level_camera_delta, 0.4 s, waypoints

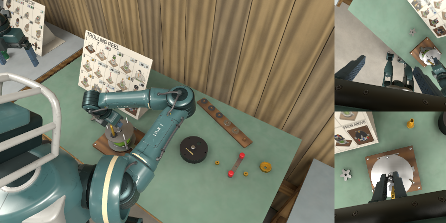R -229 840 649, 21 94 28, 81 0 -59, 15. L -536 575 724, 0 100 -1, 99 0 -11, 110. Base. Camera 990, -2 77 64, 100 3 0

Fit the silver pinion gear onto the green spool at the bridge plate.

R499507499500499500490 L500500500501500500500 B500500500
